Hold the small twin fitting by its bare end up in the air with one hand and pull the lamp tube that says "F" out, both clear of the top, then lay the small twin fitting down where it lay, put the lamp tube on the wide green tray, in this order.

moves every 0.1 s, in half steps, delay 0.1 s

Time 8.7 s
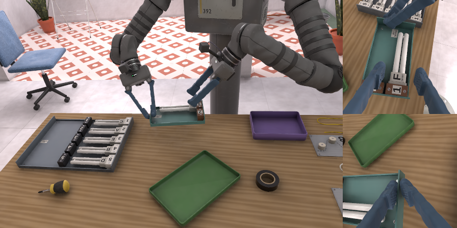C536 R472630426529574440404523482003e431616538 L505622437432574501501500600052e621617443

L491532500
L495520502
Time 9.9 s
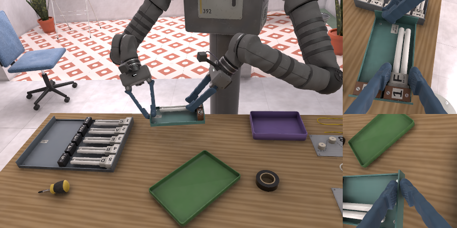C536 R472630426529574440404523482003e431616538 L504628437432573500501500600031e621619446

L491500500
L485498500e491494492
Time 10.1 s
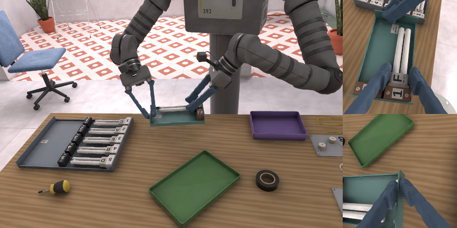C536 R471630426529574439404523482003e431616538 L503628437432574500501500600031e621619446

L480498500e491490485
L480498500e489490486
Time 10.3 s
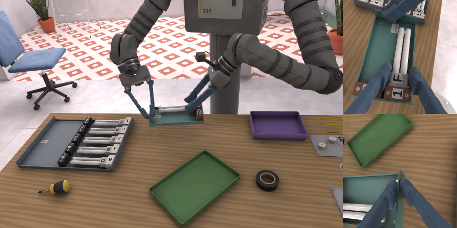C536 R471630426528574439404522482003e431616539 L502628437433574500501500600031e620619445

R510500502 L480498500501500503500
L482498501
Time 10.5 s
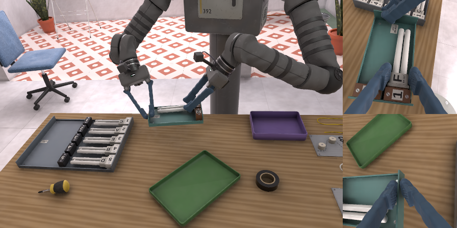C536 R470630426528574439404522483003e431616539 L501628437433574500501500600031e620618444

L485500500
R502500501501500498500
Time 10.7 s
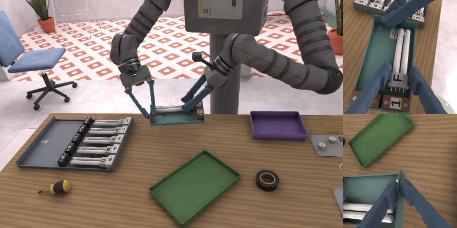C536 R472630426529574439404523483003e431616538 L499628437432573501501500600031e618618443

hold
hold
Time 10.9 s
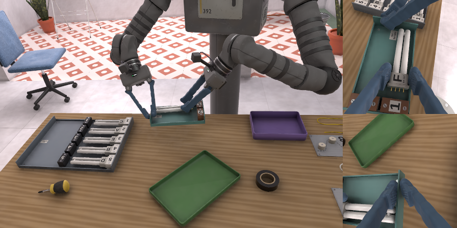C536 R472630426529574439404523482003e432616539 L499628437432573501501500600031e618618444

L509478515
R500502500 L520462524
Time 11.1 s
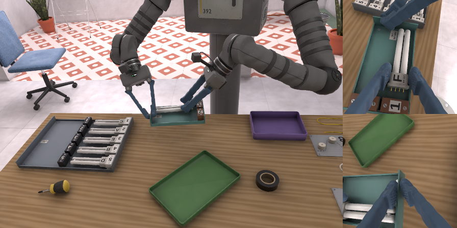C536 R472630426529574440404523482003e431616538 L499628438432573501501500600031e618618444

R500518500 L545458517
R500540500 L563474495500498500500
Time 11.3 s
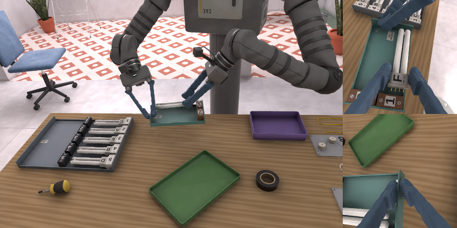C536 R472630426529574440404523482003e431616538 L501624440432573500500500600031e619617443

R500558500e524528521 L558496453501490498500
R502566501500500496500 L539516416501484498500
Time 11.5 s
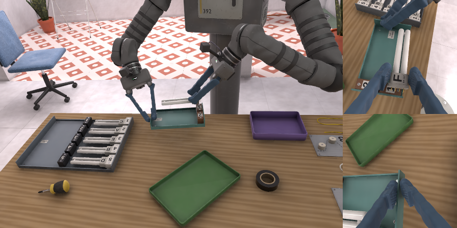C536 R472635426529574440404523482003e432617539 L508622439432573499499500600031e623615442

R500566500 L517528390501478498500
R500558500 L509532380500476500500e502504505
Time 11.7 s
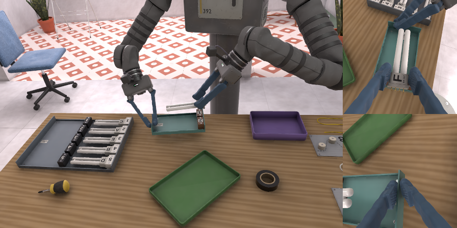C536 R472641426530574440405524482003e435620541 L510624431432574496494500600031e628614443

R502548501 L505534378500476500500e492508503
R501538503 L503534379498474499500
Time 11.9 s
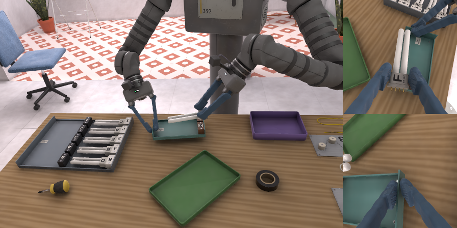C536 R472647426530574439405525482003e438623544 L511628417433574490485499599031e628614443

R499528502 L503534379498474499500
R499518502 L504534380498474499500
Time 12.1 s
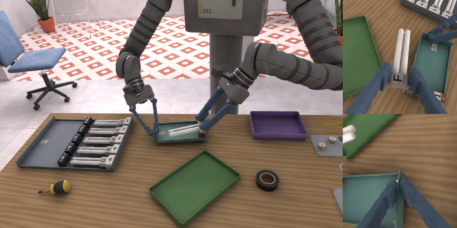C536 R472650426530574439405524482003e439624545 L511631406434574485477499597031e626614443

R500510500 L505532384498476499500
L503530392498478499500
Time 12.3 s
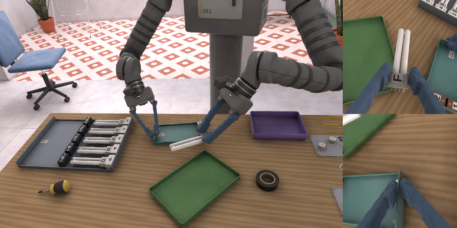C536 R472651426530574439405525482003e439624545 L512634395436574481470499595031e624614442

L502524411498482499500e482486481
L503520429498484499500e488486482
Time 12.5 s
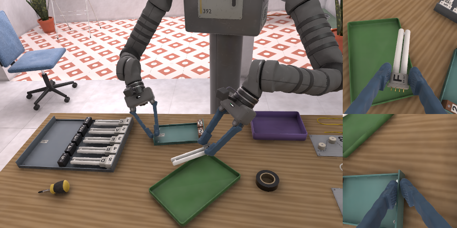C536 R472652426530574440405525482003e439624545 L512636388437574478466499594031e623614441

L501510457
hold
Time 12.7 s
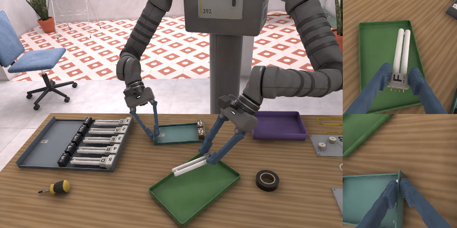C536 R472652426530574440405524482003e439624545 L512638382438575475462500592031e622612439

hold
hold
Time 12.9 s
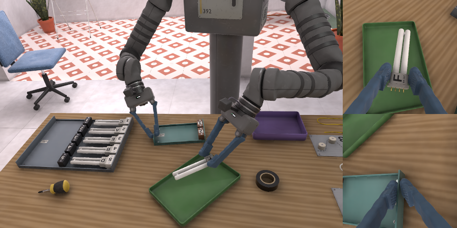C536 R472652426530574440405525482003e439624545 L512638381439574474461500592031e621612439

hold
R500500500500500500518
hold
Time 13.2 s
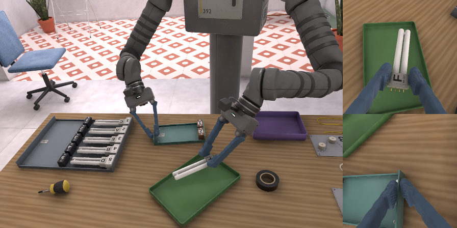C536 R472652426530574440405525482003e439624545 L512638381439574473461500592031e621612439

hold
hold
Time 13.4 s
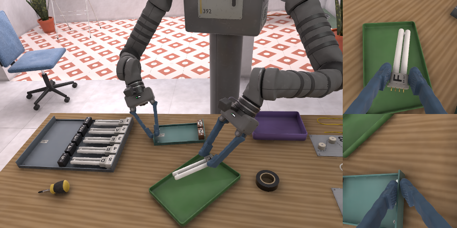C536 R472652426530574440405524483003e439624545 L512638381439574474461500592031e621612439

hold
hold
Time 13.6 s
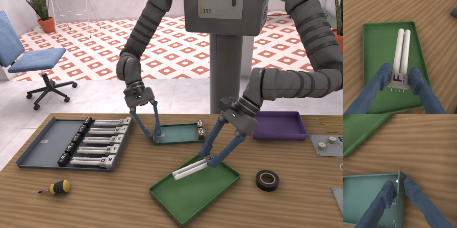C536 R472651426530574440405524482024e439624545 L512638381439574474461500592031e621612439

hold
hold
R500490500 L500508500
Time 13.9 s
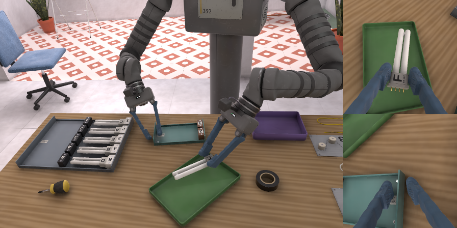C536 R472651426530574440405525482024e439624545 L512638381439574474461500592031e621612439

R502470501 L500524500501500498500
R498444504500500500513 L497540501
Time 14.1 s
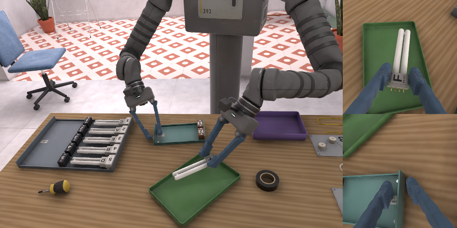C536 R472650426530574439405525482024e438624545 L512639381439575474461500592031e621613439

R494424513 L497546501501500498500
R488414523500500500538 L499544502
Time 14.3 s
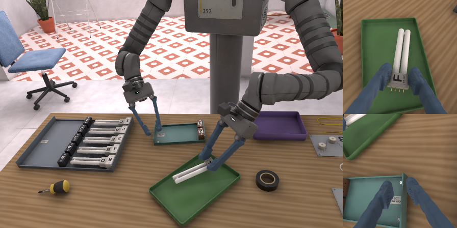C536 R471643427530574439405524483029e436621544 L512644381439575474461500592031e621614440

R483412534e462468507 L501538503
R481422540e464468513 L502530501
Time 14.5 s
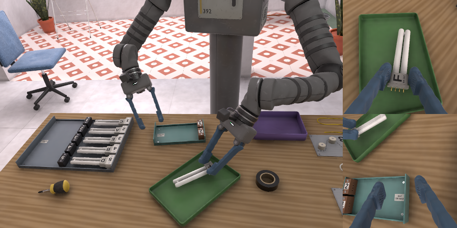C536 R470637429530574439405524483062e434620544 L512647381439575474461500592031e621614441

R481436538e468472512 L500522500
R488456528e476478509 L500514500
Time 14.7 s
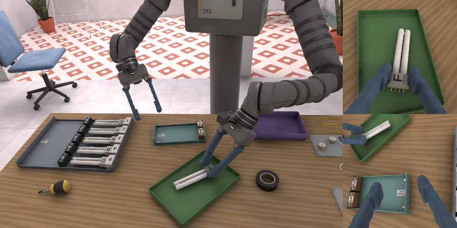C536 R468629433530574439405524483062e429616546 L512650381439575474461500592031e621616442

R494476513e488488503 L500508500
R498492504e496496498
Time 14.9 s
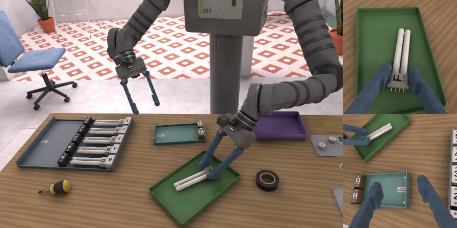C536 R468626435530574439405524483062e428615546 L512650381439575474461500592031e620616442

L500502500501500498500
hold
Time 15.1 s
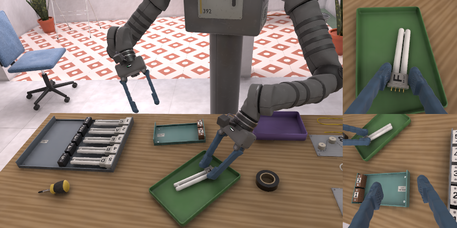C536 R467625435530574440405524483062e427614546 L512650381439575474461500592031e620616443

hold
hold
R500500500 L500500500500500500515
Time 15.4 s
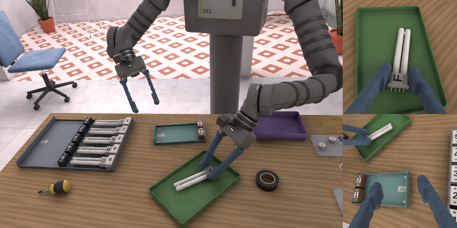C536 R467626435530574440405525483062e427614547 L512650381440575474461500592031e620616442

hold
hold
hold
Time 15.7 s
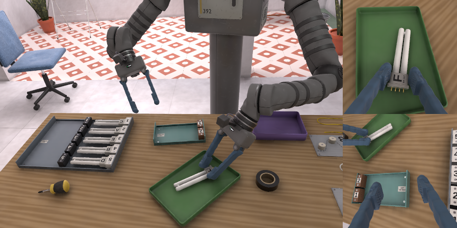C536 R467626435530574440405525483062e427614547 L512650381440575474461500592042e620616442

hold
hold
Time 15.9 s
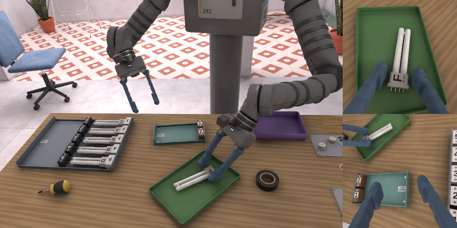C536 R467626435530574440405525483062e427614547 L512650381440575474461500592046e620616442

L502490501
L506470502
L511446505500500500540
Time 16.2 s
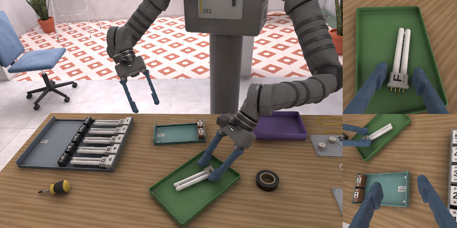C536 R467626435530574440405525483062e427614547 L512649381440575474461500592046e621615442

L518426508500500500540
L526414511500500500540e526470481
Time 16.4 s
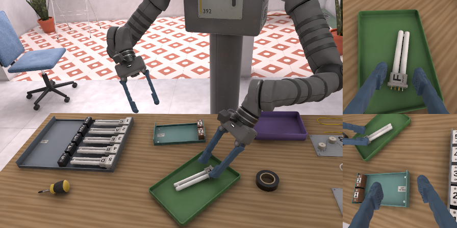C536 R467626435530574440405525482062e427614547 L513644381440575474460500592046e623613440

L534412513500500500540
L533420514
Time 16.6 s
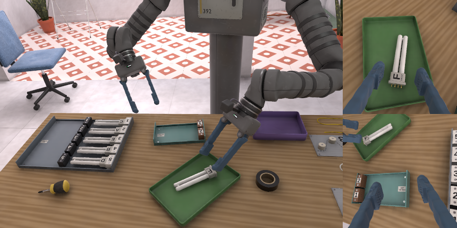C536 R467626435530574440405525482062e427614547 L515638382440575474460500592067e624612439

L530432511
L520452509
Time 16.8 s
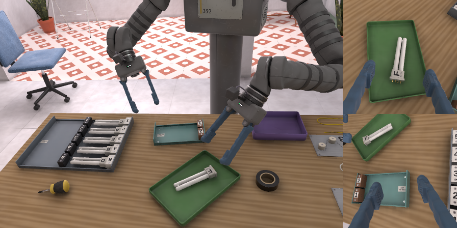C536 R467626435530574440405525482062e427614547 L519629384440575473460501592087e629607437

L511474505
hold
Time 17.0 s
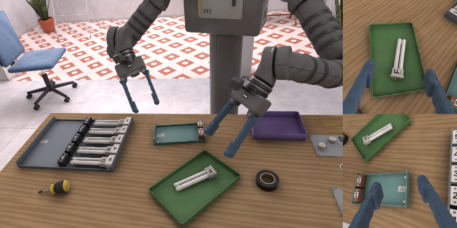C536 R467626435530574440405525482062e427614547 L521625384440575473460501592087e630606437

hold
hold
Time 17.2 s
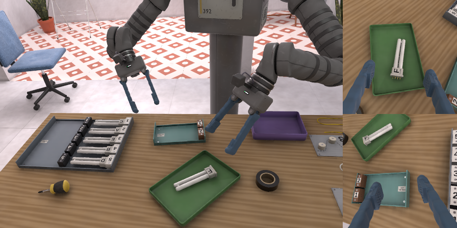C536 R467626435530574440405525483062e427614547 L521624385440575474460500592087e630606436

hold
hold
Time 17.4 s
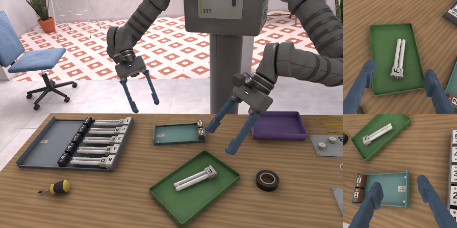C536 R467626435530574440405525483062e427614547 L521624385440575474460500592087e630606436

hold
hold
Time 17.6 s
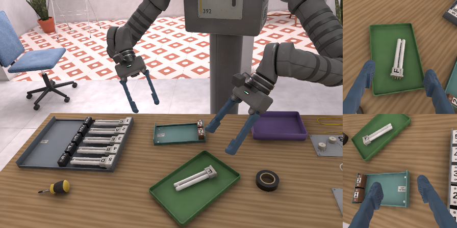C536 R467626435530574440405525483062e427614547 L521624385440575474460500592087e630606436

hold
hold
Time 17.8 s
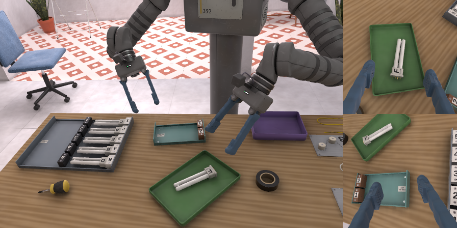C536 R467626435530574440405525483062e427614547 L521624385440575474461500592087e630606436

hold
hold
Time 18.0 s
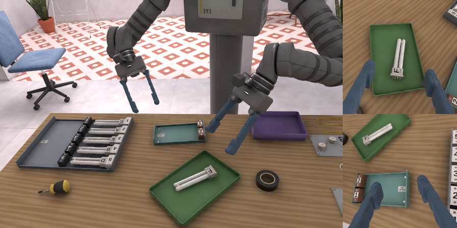C536 R467626435530574440405525483062e427614547 L521624385440575474461500592087e630606436

done
